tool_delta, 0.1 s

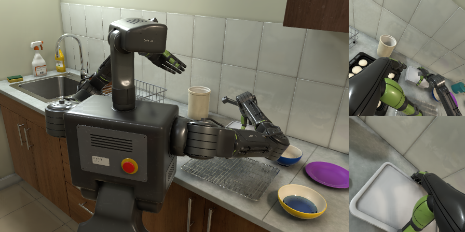R 362 622 1265, 1 100 1, 57 -1 82, 96, tips 15 -26 115, 21 120 115, 4 121 116, -13 121 113, -28 111 97. L 35 294 1184, 82 49 -30, -20 -24 -95, 96, tips 15 12 123, 21 -106 124, 4 -106 125, -13 -107 122, -28 -104 102. Base. Camera 1575, 1 40 92, 100 -3 0

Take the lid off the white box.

R504484501501500502500t499504502i500491504m500495502r500497502l500500500 L500500500 B500500500
